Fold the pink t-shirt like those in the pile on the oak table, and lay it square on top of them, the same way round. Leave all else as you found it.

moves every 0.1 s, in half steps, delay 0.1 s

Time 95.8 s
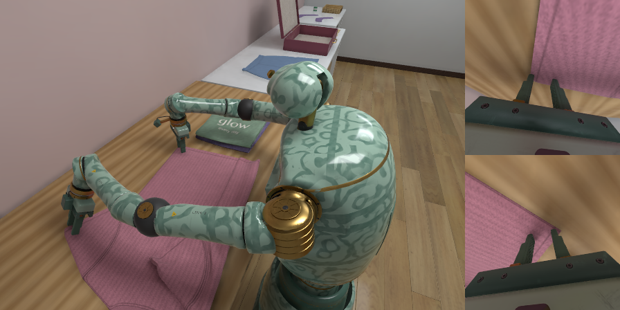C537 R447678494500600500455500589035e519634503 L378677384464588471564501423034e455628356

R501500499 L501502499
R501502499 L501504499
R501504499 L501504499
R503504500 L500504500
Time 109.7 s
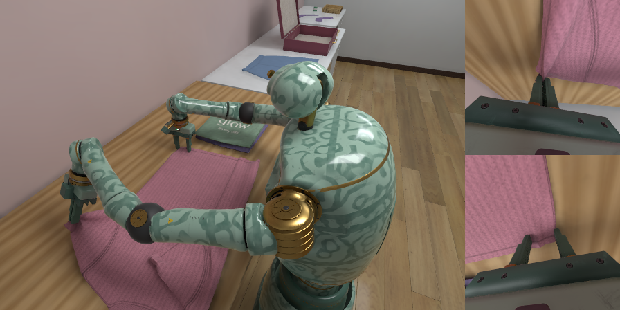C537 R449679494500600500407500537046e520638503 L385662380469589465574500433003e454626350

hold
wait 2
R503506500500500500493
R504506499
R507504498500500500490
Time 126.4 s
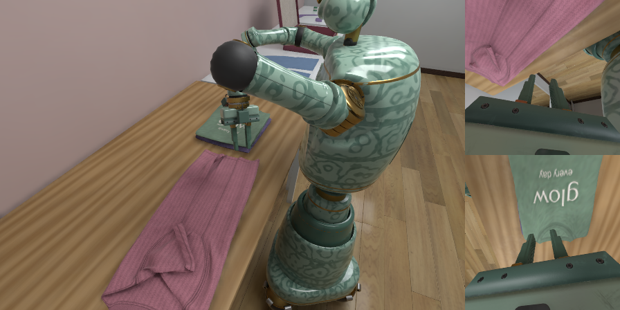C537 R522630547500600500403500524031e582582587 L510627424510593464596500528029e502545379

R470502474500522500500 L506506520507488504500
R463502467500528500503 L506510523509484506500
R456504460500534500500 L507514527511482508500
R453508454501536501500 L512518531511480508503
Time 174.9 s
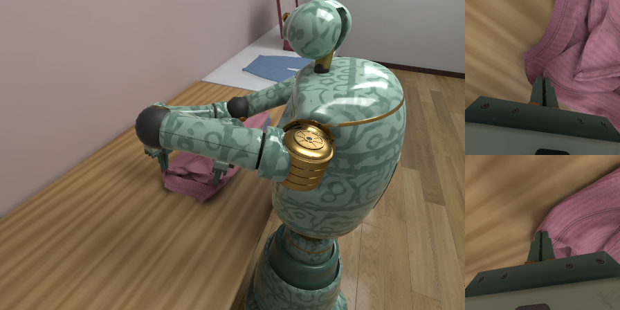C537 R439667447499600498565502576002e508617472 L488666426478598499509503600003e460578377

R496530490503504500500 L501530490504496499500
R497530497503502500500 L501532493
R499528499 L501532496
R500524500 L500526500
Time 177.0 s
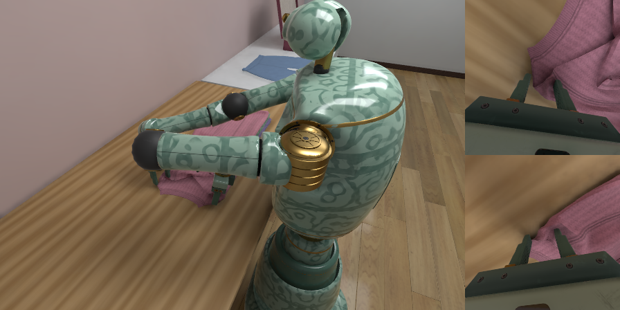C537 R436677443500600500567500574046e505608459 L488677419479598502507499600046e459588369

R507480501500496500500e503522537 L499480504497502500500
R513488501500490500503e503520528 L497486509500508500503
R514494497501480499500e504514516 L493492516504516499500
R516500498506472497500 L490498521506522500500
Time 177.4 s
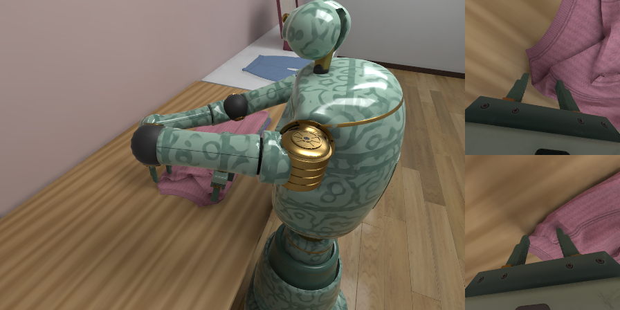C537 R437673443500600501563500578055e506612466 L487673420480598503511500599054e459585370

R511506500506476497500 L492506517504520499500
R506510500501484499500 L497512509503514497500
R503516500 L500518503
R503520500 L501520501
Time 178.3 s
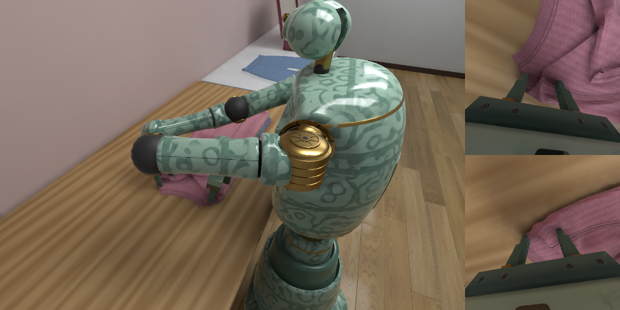C537 R439677443501600503550497587055e506614465 L486677423482598508524497597054e458589368

R500502500 L500500500
R501504499 L500504500
R501506499
R500506500 L501504501
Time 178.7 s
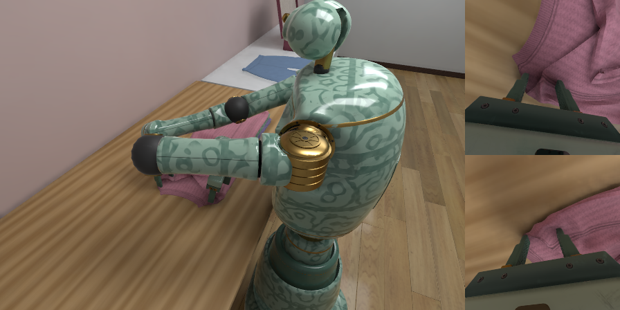C537 R439678443501600503550497587055e506614465 L486678423482598508524497597054e458590368

R500506500 L500506500
L501506499
L501506499
R501506501
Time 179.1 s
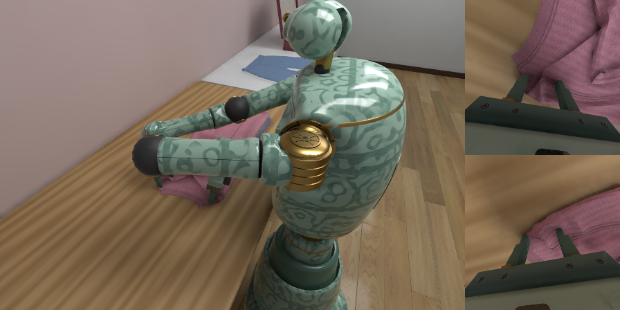C537 R439679443501600503550497587055e506614464 L486679424481598508524496597054e458590368

hold
L500506500500500500500
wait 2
R501506501501500499493 L500506500500500500493
R503504503 L501504501
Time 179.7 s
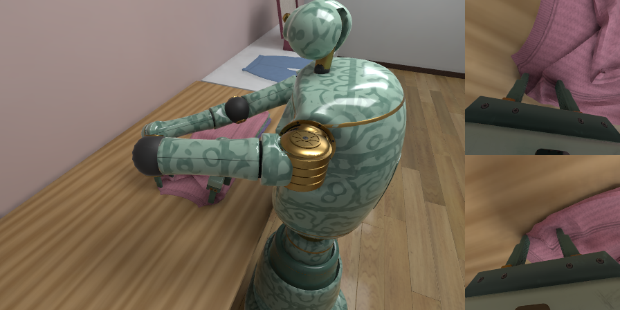C537 R439679443501600503550497587055e506614464 L486679424481598508524496597054e458591368

R504504504501500499493 L501504504500500500492
R504506507 L503504506501500499500
R504506507501500499494 L501504504501500499495
R506504508 L501504504
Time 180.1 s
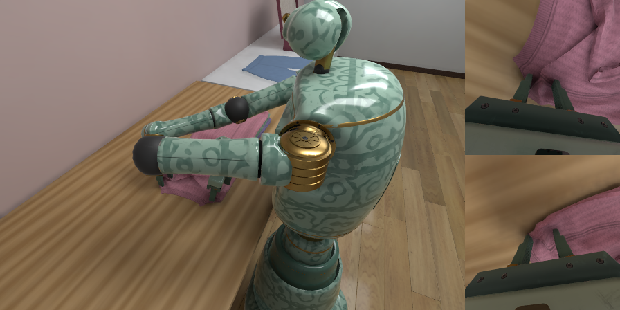C537 R440679443501600504550496587041e507614465 L486679424481598509524496597041e459591368

R506506508501500499493 L500504506500500500493
R504506507 L501504507501500499500
R504506507501500499493 L503504506503500500494
R506504508504500499500 L503504506503500500500
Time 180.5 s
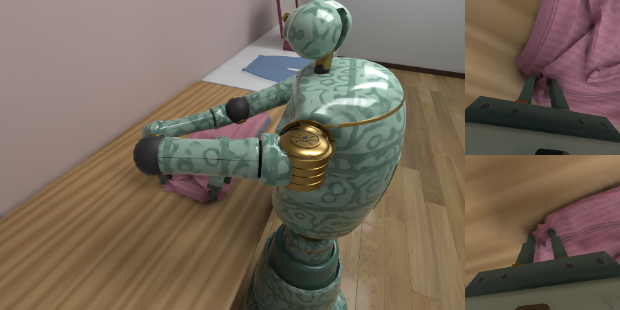C537 R440678444502600505550495587030e507615466 L486679426482598510524495597029e459591368

R506504508504500499493 L503504506501500499493
R504506510503500497500 L501504507503500497500
R503506508503500497493 L501504507504500499493
R504506507504502499500 L501504507
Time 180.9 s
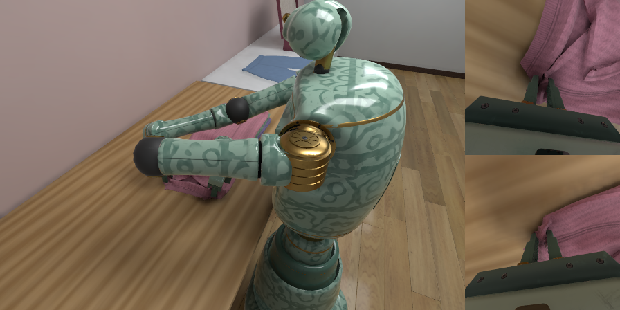C537 R441678445503600507549493587018e507615466 L487679427483598512524493597017e459592368

R506506508504502499494 L503504506501500499495
R506506508501500499500 L503504506
R504506507 L501504504
hold
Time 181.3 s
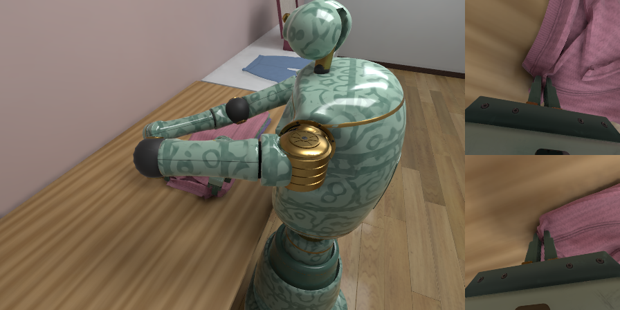C537 R441678446503600509550491586008e507616467 L487679428483598513524491597008e459592368

R503506506
L501504501
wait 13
L501506501
hold
L501504501
hold
hold
hold
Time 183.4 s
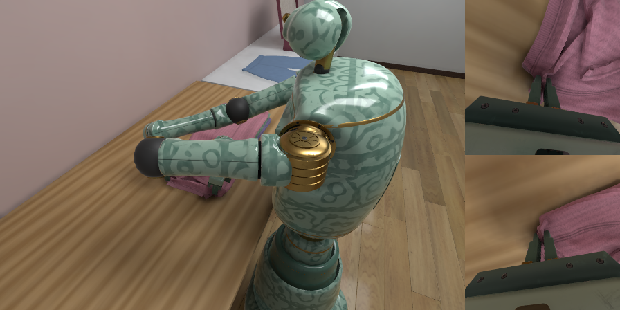C537 R442678447503600509549491586008e507616467 L487679428483598513524491597008e459592369

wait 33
R501498504 L500498500
R501492504 L501492501
R501484504 L503484503
R503476503 L504476501
R503474503 L503474503
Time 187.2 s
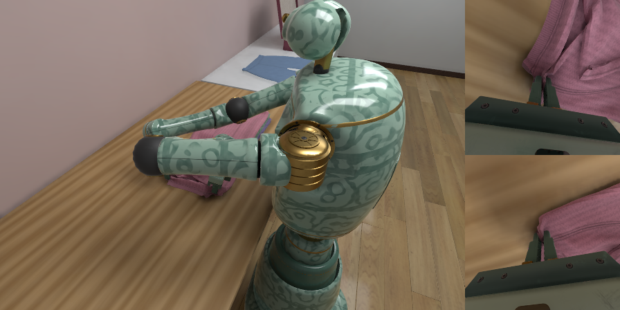C537 R442677448504600509550491586007e507616468 L487677429483598513524491597006e459591369

R501474504 L503474503
R501472504 L503472503
R503472503499498501500 L503472503497502500500
R503474503 L501474504
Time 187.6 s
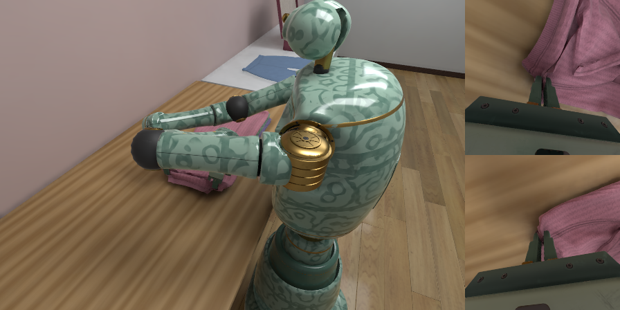C537 R442671448503600509550491586007e507616471 L487671429483598514524491597006e458586369

R503474506 L503474506
R503474506499498499500 L504474507
R503474506 L504474507
R504474507 L503474506499502501500
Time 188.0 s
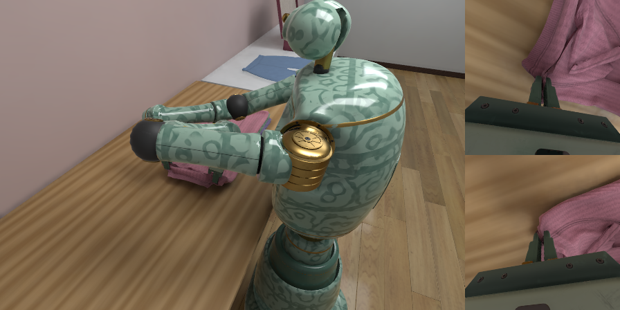C537 R442665449503600508549492587007e507616474 L488665430483598513525492597006e459581370

R504474507 L503474506
R503474508500498500500 L504474507
R504474507 L504476507
R503480506 L504480507500502500500
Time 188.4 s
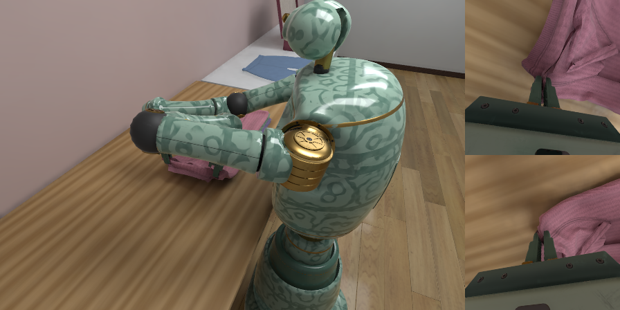C537 R443660451503600507548492588007e507615476 L488660432483598512525492596006e459577372

R501486504 L504484504
R503492503499500499500
hold
hold
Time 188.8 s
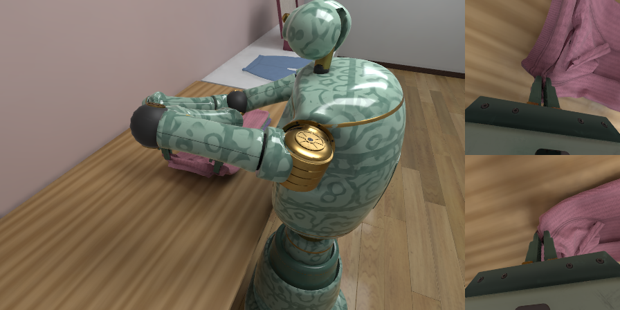C537 R443656452503600507547492588007e507614477 L489657433483598512526492596006e460574372

hold
hold
R501486501 L501488504
R503474506501498501500 L504474510
R506464514e497484525 L507462513499502501500
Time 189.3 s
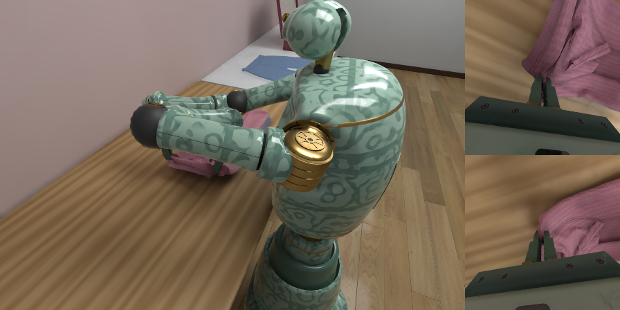C537 R443656452503600507547493588007e507614478 L489656433483598512526492596006e460574372

R509456517500498500500e496474535 L509456517
R509454520e498470537 L510456521499502499500
R510456521500498500500e498468537 L510456524499502499500
R512458523500496500500e499464541 L510458524499502501500
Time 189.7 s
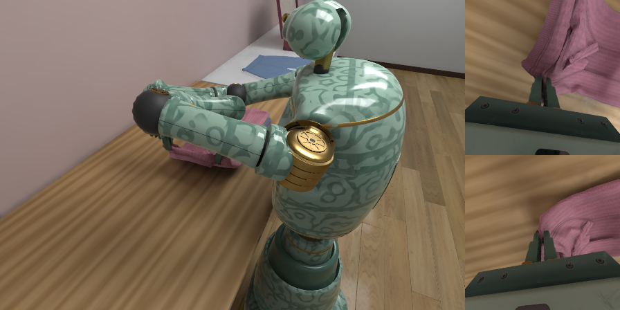C537 R445647455502600507546493588007e506609484 L490647437483598512528493596006e462567375

R512458525e500460542 L512460525
R512460528499498499500e500460540 L513462527500502500500
R512462528500498497500e503462537 L513462530501504499500
R513464532501498499500e503460537 L514464534504504499500
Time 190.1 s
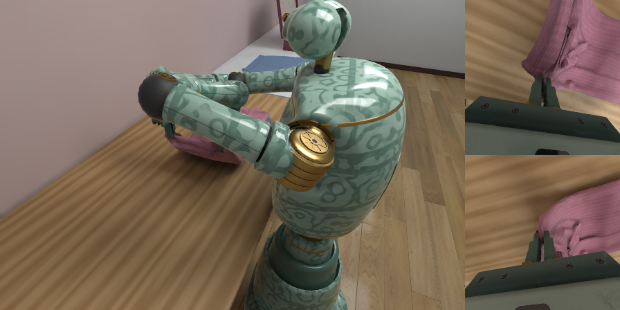C537 R447638461502600507544493589007e506601493 L493638443483598512529494596006e465560379

R514464534501498499500e507460538 L516466535
R516466538503496497500 L517468537503502500500
R516470538 L516470535503504500500
R513476532501498499500 L514476531
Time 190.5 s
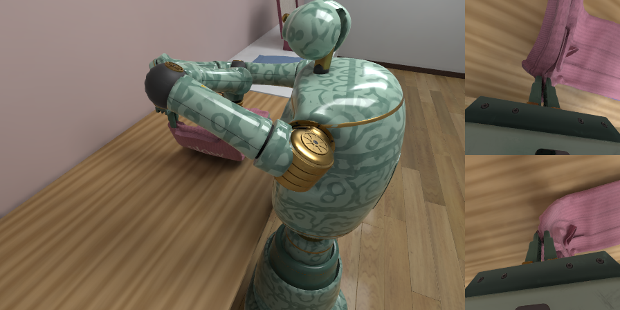C537 R450631468503600509542491590007e508593501 L496631450483598514531492595006e468557384

R510480524e510472524 L512482523501502499500
R507490513e507478515 L506490514
hold
R500498500 L501500499
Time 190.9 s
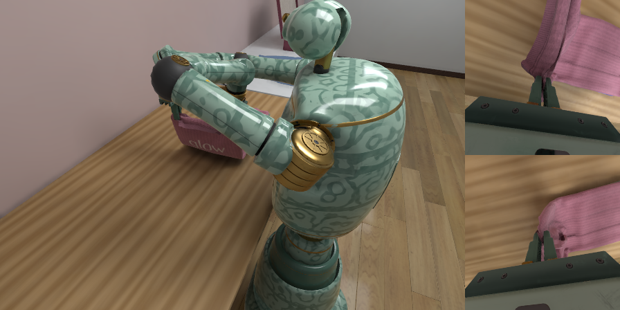C537 R452627474503600509541490591007e510588506 L498627456484598515533491594006e470555388

hold
hold
hold
hold
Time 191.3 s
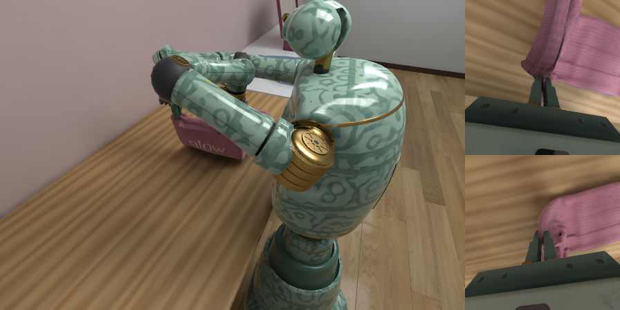C537 R452627474504600509541490590007e510588506 L498627456484598515533490594006e470555388

hold
hold
hold
hold
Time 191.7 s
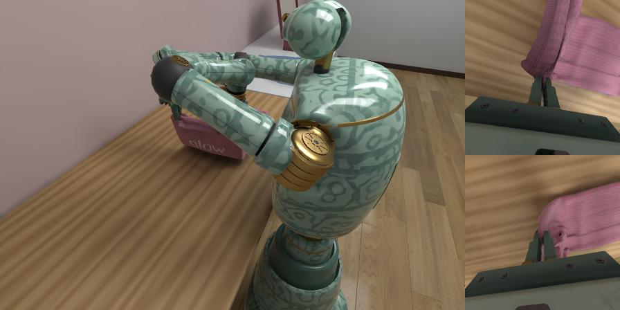C537 R452627474504600509541490590007e510588506 L498627456484598515533490594006e470555388

hold
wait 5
B500495500
B500486500
B500477500
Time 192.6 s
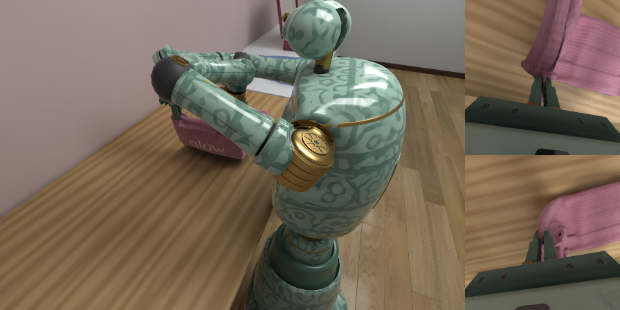C537 R452627474504599509541490590007e510588507 L498627456484598516533490594006e470555388

B499469500
B499462500
B500455500
R501500501 B500450500
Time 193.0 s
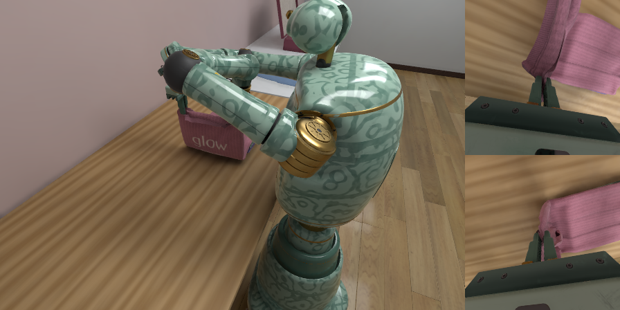C537 R457627486504599509541490590007e515588519 L503627468484598516533490594006e475555400

B499446500
B499443500
B499442500
B499442500
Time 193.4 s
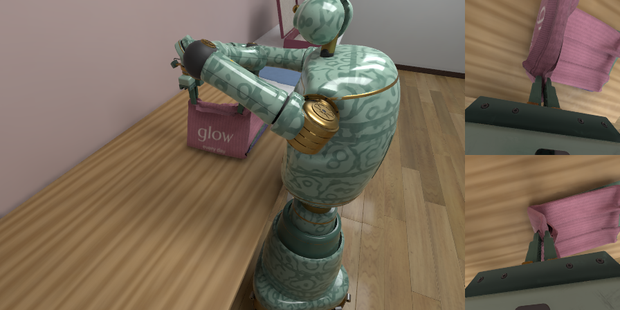C537 R466627508504600509541490590007e523588541 L511627490484598515533490594006e484555422

B499444500
B500447500
B500452500
B499457500
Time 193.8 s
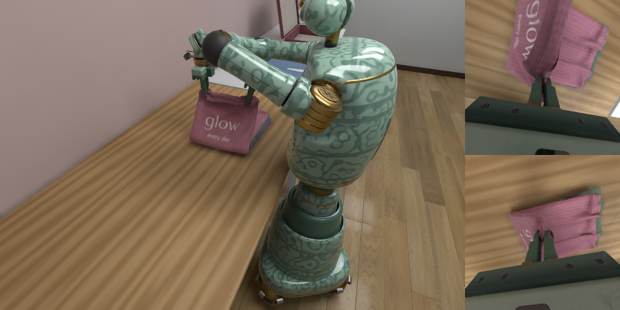C537 R475627531504600509541490590007e532588563 L521627513484598515533491594006e493555444

B499464500
B500472500
B500480499
R499498496503500500500 B500488500
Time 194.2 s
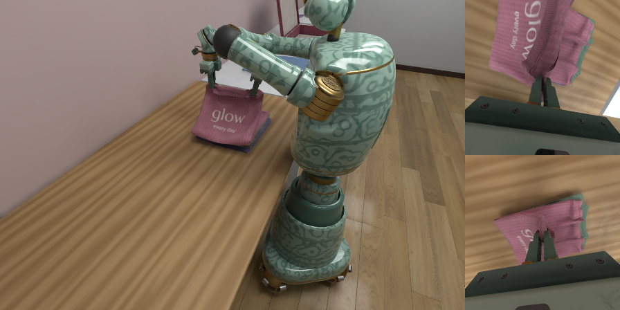C537 R481627546503600509541490591007e538588578 L527627528484598515533491594006e499555459

R500498497
hold
hold
hold
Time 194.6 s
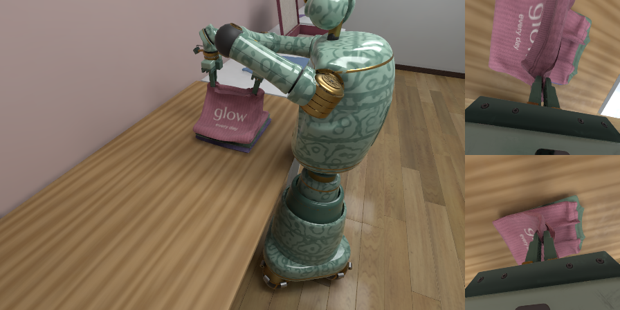C537 R481627548504599510541489590007e539588581 L527627530484598515533490594006e500555462

hold
hold
hold
hold
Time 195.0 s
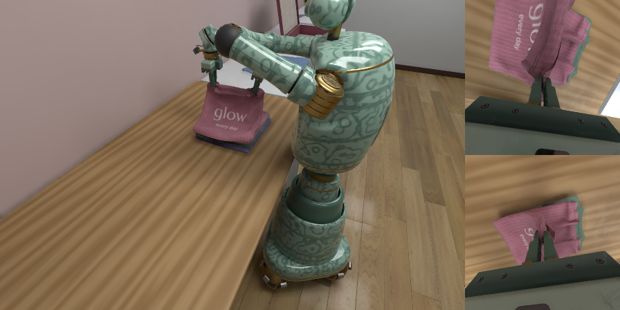C537 R481627548504599510541489590007e539588581 L527627530484598515533490594006e500555462

hold
R503504503494498503500 L503504503494502503500
R504510507486496506500 L504510507486504506500
R507514513480496509500 L509514511480506509500
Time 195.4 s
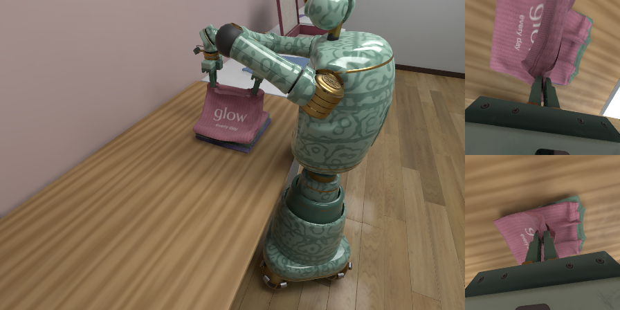C537 R482628548502600507541493591007e540589581 L527628530483598513534494594006e500555463

R509516514476494510500 L509514511477506509500
R507516513476494510500 L509516511477506509500
R507516513477494512500 L507516513477506509500
R507514513477494512500 L506516511477506509500
